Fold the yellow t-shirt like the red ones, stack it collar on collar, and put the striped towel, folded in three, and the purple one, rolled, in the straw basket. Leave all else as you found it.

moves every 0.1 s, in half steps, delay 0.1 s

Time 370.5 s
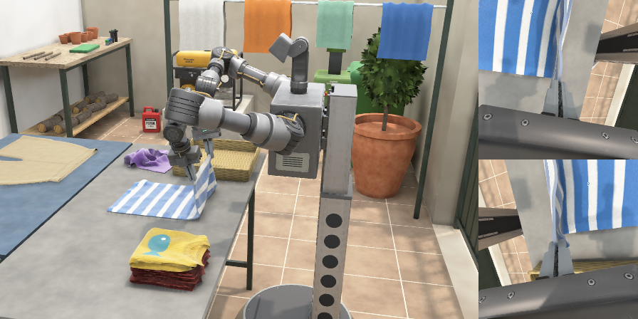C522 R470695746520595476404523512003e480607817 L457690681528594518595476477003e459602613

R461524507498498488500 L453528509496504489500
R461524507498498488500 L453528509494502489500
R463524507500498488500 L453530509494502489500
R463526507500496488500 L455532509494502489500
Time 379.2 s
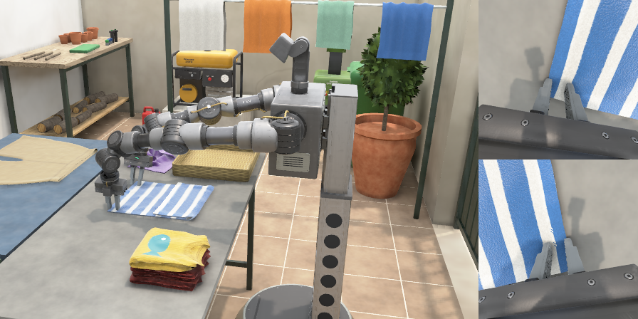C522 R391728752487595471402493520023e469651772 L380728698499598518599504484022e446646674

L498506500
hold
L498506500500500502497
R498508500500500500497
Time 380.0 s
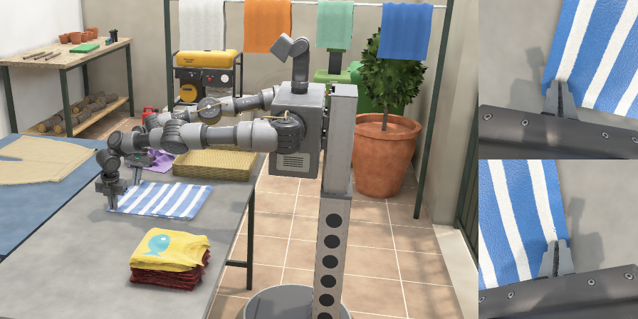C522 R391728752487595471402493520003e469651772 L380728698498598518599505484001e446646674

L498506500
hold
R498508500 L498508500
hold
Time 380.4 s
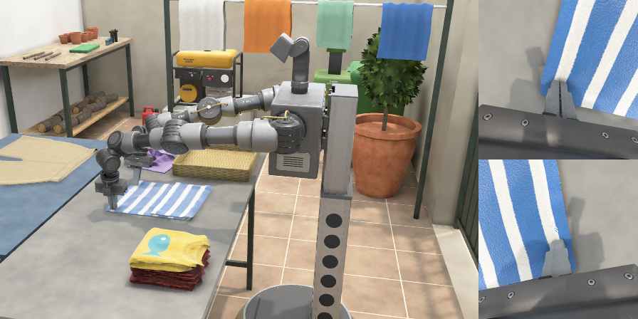C522 R391728752487595471402492520000e469651772 L380728698498598518599505484001e446646674

hold
hold
hold
hold
hold
hold
hold
R498510500
hold
R498508500
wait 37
R500506500
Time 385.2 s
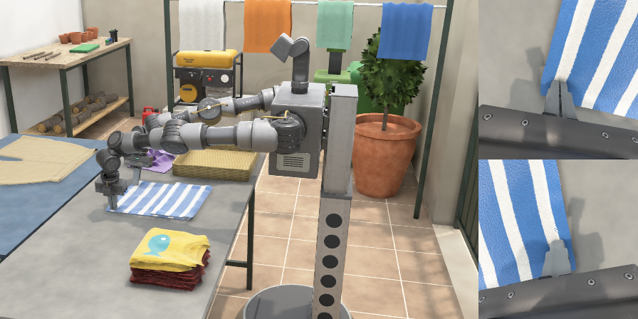C522 R391728752487595471402493520000e469651772 L380728698498598518599505484001e446646674

R504506499 L502508500
R510506498 L508506499
R516506499 L516506497
R524506496 L524506496
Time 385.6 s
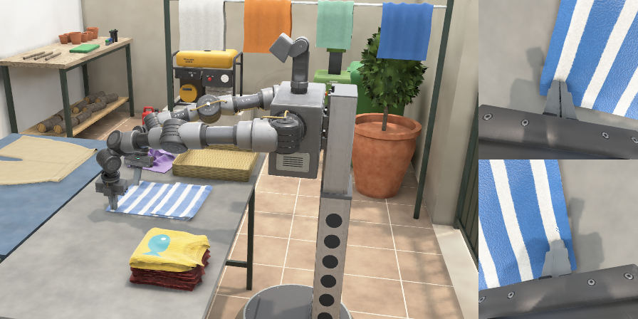C522 R393728751486595471402492520000e469647775 L382728698498598518599505484000e445643671

R528506495 L528506495
R531506494 L529506494
R532506496 L531504494
R531506494 L531506494
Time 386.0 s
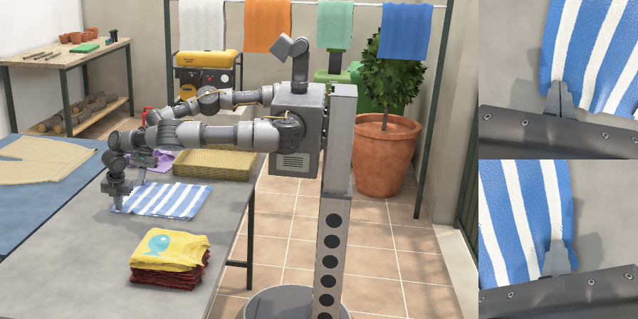C522 R398728751486595471402492520000e468641784 L387728697497598518599506484000e444639660

R531506494 L529506494
R529506494 L527504493
R526506495 L525506493
R522506496 L522506496
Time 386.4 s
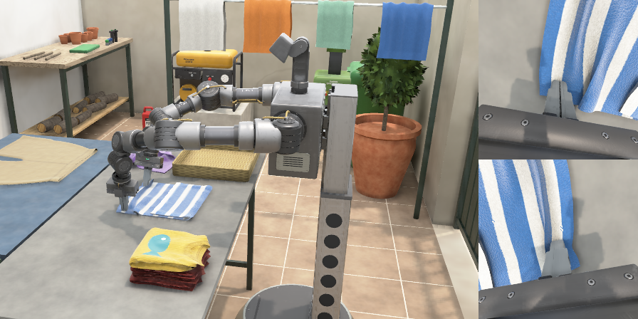C522 R404728749486595471402492520000e468638791 L393728695497598518599506484000e443637652

R516506497 L516504497
R510506500 L510504498
hold
hold
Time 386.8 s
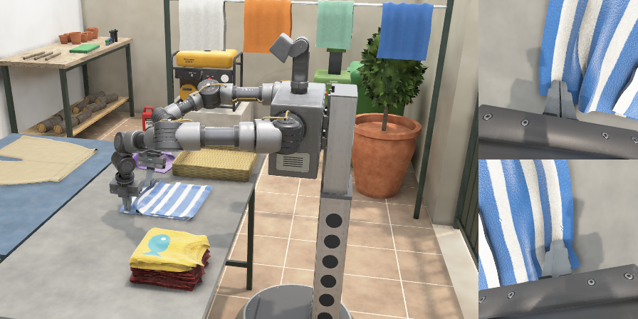C522 R406728749486595471402492520000e469638794 L395728695498598518599505484000e444637649

hold
R502502500 L502500498
R502498500 L502496498
R502488500 L500488500
R500482502502500498518 L498480500500500498518
R498480509509498492500 L496480499493502495500
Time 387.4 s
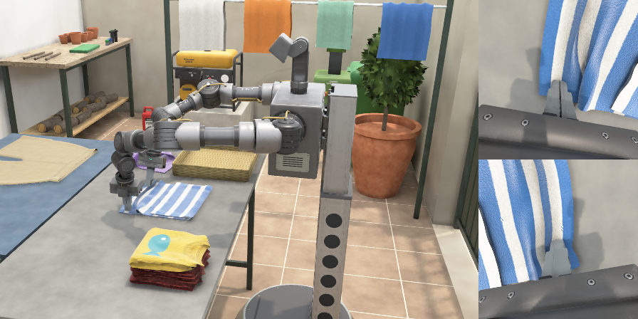C522 R406727749487595471402493520000e469636794 L395727695498598518599505484000e444635649

R495484515516498487531 L491484498489502494531
R490488520519496484500 L485490497486502492500
R488494525517498484523 L481492495487502494513
R489496518512498490500 L483496497491502496500
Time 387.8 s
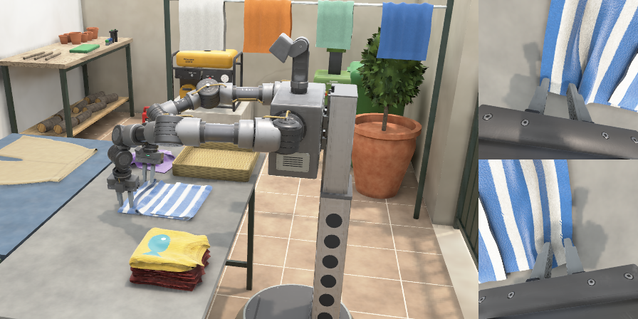C522 R404724753496598481402500518035e468637777 L393723694503599510598499483036e444635662

R492496514509498494500 L489498498493500497500
hold
L500498500
hold
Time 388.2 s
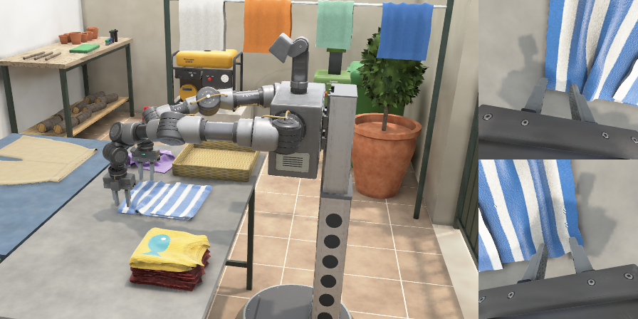C522 R403723755501599486402503517036e468640770 L391723694505600506598497482036e445636668

hold
B501500500
B508500500
B519500500
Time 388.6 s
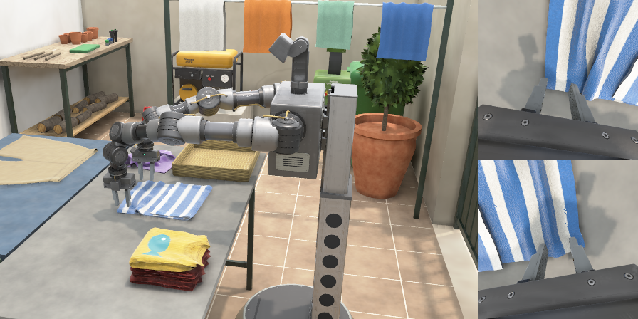C522 R403723755500599486402503517036e467640771 L390723694504600506598497482036e444636668

B526500500
B521500500
hold
hold
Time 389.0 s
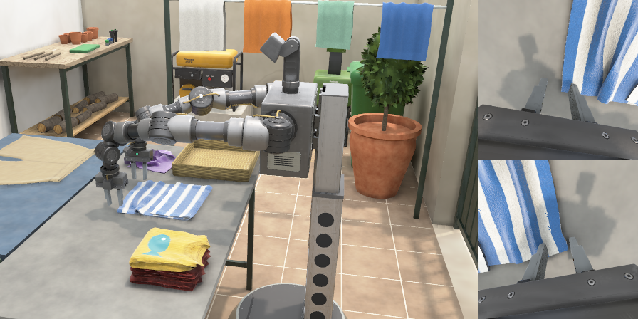C522 R393724757501599486402504517036e460640772 L380724696505600506598496482036e436636670

hold
hold
hold
hold
